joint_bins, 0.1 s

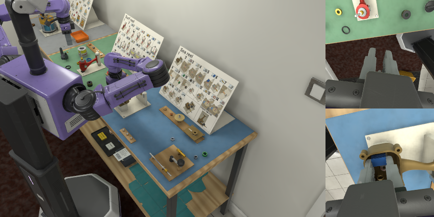R joints 114 40 66 126 -55 -86 33, 377 -98 99, 0 0 -100, 95 -31 0, 25. L joints 156 60 39 112 -26 -108 36, 436 298 257, 0 0 -100, -60 -80 0, 17. Torso joints 719. Base. Camera -447 -950 1043, 61 42 -67, 57 -82 0

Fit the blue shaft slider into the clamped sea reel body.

128 128 128 128 127 128 128 1 128 128 128 128 128 128 128 47 128 128 128 128
